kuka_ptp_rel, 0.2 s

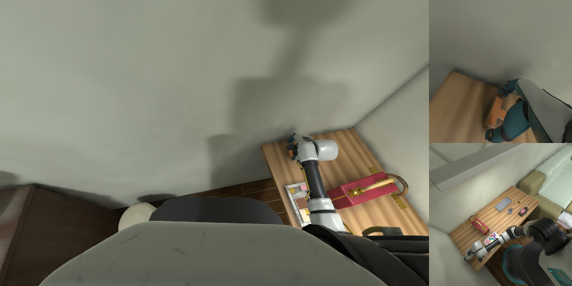R joints -1 22 92 19 -54 5, 446 -368 828, 0 0 -100, 100 -6 0, 81, tips 15 -1 124, 23 95 125, 7 95 125, -10 40 66, -22 39 59. Torso joints 458. Base. Camera 57 -3 1544, 50 2 -86, 3 -100 0

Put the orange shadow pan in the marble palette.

PTP_REL {A1 0.19, A2 -0.36, A3 -0.98, A4 -0.11, A5 0.74, A6 -0.40}
GRIP(68.3)
SET_thumb({thumb_x 0.0, thumb_y 7.1, thumb_z 0.0})
SET_index({index_x 0.0, index_y -6.2, index_z 0.0})
SET_middle({middle_x 0.0, middle_y -5.2, middle_z 0.0})
